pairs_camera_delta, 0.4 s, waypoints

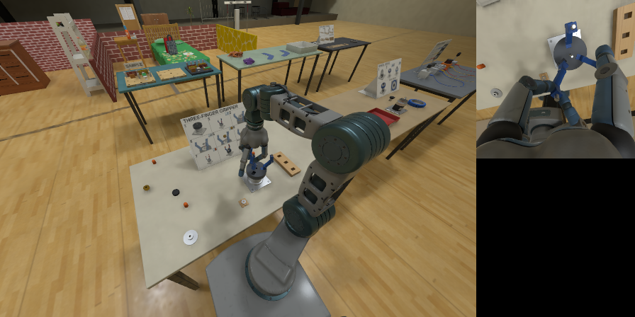R 61 -3 676, 1 70 71, 87 35 -36, 10, tips 0 -14 157, 100 0 155, 0 15 157, -98 0 155. Base. Head -24 47. Camera 724, 0 -69 -73

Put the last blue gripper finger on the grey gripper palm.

position x=+1 y=+19 z=+20 rotation rx=+0.2 ry=-0.4 rz=+0.0 grip=-10 thumb thumb_x=+0 thumb_y=+10 thumb_z=-5 index index_x=+1 index_y=+0 index_z=+0 middle middle_x=+0 middle_y=-18 middle_z=-10 ring ring_x=+0 ring_y=+0 ring_z=+0 | base forward=+0 left=+0 turn_left=+0.0
